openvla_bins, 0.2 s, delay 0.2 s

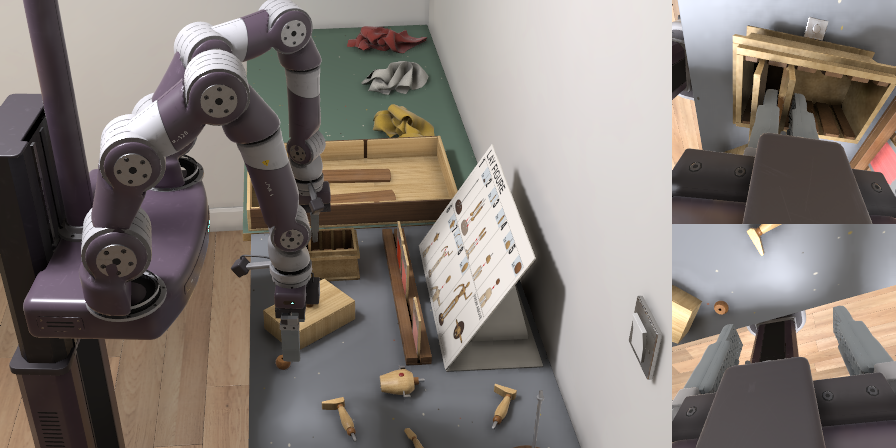R -72 191 1705, 1 83 56, -5 56 -83, 94. L -59 23 2155, 1 82 57, 100 -5 5, 15. Base. Camera 2114, -2 -83 -56

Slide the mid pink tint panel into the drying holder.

128 128 128 128 128 128 255 128 116 118 128 128 128 40 128 128 128
